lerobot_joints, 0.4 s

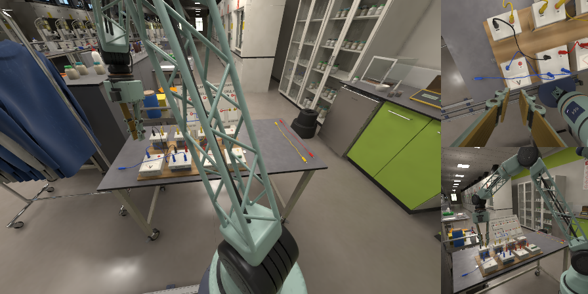R joints 11 25 100 9 64 55, 702 -90 243, -12 16 -98, -94 -33 6, 26. Torso joints 25. Base. Camera 31 141 645, 46 -62 -63, -80 -60 0
{"j1.pos": 11.5, "j2.pos": 24.8, "j3.pos": 99.7, "j4.pos": 8.5, "j5.pos": 64.4, "j6.pos": 55.1, "grip.pos": 15, "t1.pos": 24.8, "forward.pos": 0.0, "left.pos": 0.0, "turn_left.pos": 0.0}

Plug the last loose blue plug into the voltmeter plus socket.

{"j1.pos": 12.5, "j2.pos": 26.6, "j3.pos": 100.3, "j4.pos": 25.3, "j5.pos": 56.9, "j6.pos": 72.5, "grip.pos": 15, "t1.pos": 24.7, "forward.pos": 0.1, "left.pos": 0.2, "turn_left.pos": 0.0}
